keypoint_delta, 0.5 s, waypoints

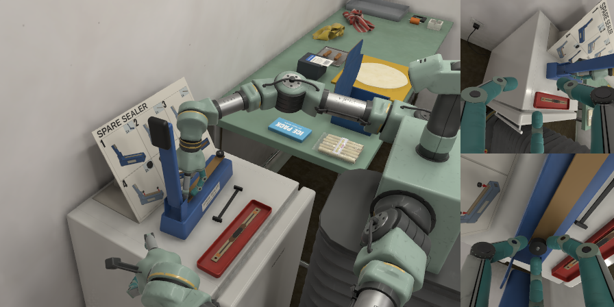R -75 865 968, -6 99 -13, 87 -1 -48, 31, tips 0 -24 146, 20 12 146, -21 10 146. L -113 746 608, -24 64 73, -26 -76 59, 63, tips 0 40 146, 34 -20 147, -34 -20 147. Base. Camera 968, 4 59 80, 100 -6 0

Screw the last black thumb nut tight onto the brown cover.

R496503489503502518513503517t500499501i501500500m497506501 L499500499500497503502504498t500500500i500500500m500500500 B500500500
